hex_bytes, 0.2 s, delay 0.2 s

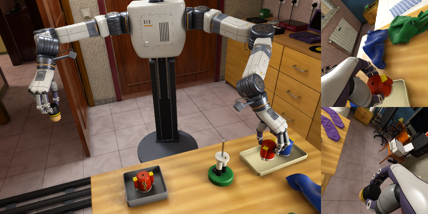R -434 439 752, 0 100 0, -15 0 -99, 33, tips 15 23 124, 23 70 125, 7 71 124, -10 43 56, -22 42 50. L 343 586 643, 1 100 -1, -69 1 72, 40, tips 15 -19 124, 24 -74 125, 6 -74 125, -10 -42 57, -22 -41 51. Base. Camera 697, -4 53 85, 100 7 0

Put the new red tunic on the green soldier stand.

800800800800800800D1380080080080080080080080080080080080080080080095A8C966D8067EC843BC1800800800800800800800800800800800800800800800800800800
